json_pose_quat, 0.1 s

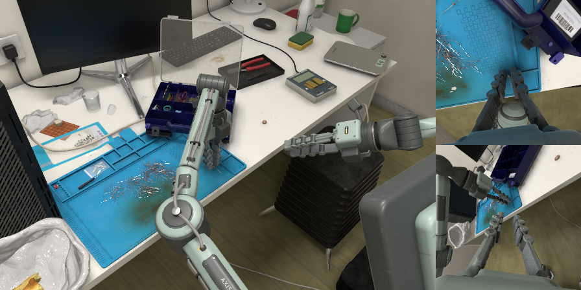R 550 -68 138, 65 56 -51, -10 -61 -79, 22. L 699 78 21, 0 0 -100, 28 -96 0, 12. Camera 53 398 760, 65 -34 -69, -45 -90 2
{"right": {"position": [0.550, -0.068, 0.138], "rotation": [0.398, -0.848, 0.194, -0.290], "gripper": 0.022}, "left": {"position": [0.699, 0.078, 0.021], "rotation": [0.000, 0.990, 0.143, 0.000], "gripper": 0.012}}

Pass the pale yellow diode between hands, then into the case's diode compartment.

{"right": {"position": [0.551, -0.068, 0.138]}, "left": {"position": [0.699, 0.079, 0.019], "rotation": [-0.001, 0.990, 0.143, -0.001], "gripper": 0.000}}
